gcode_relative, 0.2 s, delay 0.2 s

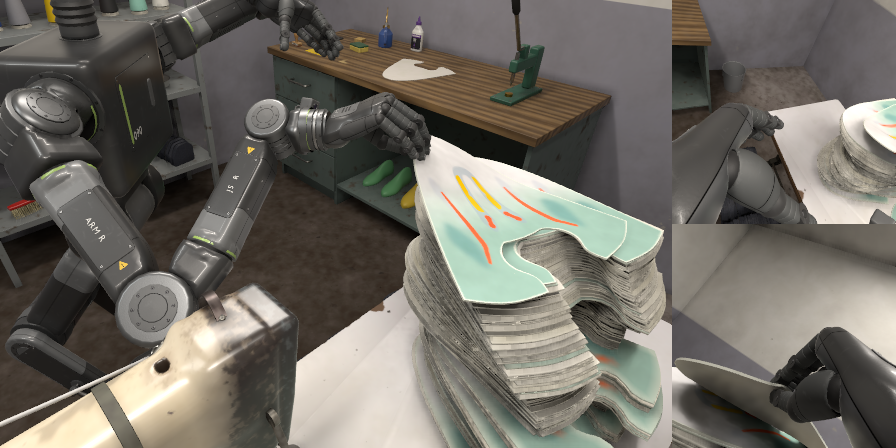R 573 -201 432, 85 -14 -52, 51 -9 86, 0, tips 15 39 125, 21 51 126, 4 51 126, -13 47 122, -27 49 110. L 392 79 500, 36 -69 -62, -80 -57 17, 96, tips 15 12 123, 21 -106 124, 4 -106 125, -13 -107 122, -28 -104 102. Camera 470 -834 735, -3 82 -58, 100 4 1

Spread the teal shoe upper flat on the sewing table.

T1 G91 G1 X-14.9 Y-14.8 Z27.3 A-0.6 B-1.9 C-7.5 S0.0
T1 M100 (thumb) 0.4 3.2 -1.9
T1 M100 (index) 0.0 -1.2 -0.7
T1 M100 (middle) 0.5 -1.8 -0.4
T2 G91 G1 X0.1 Y0.3 Z0.0
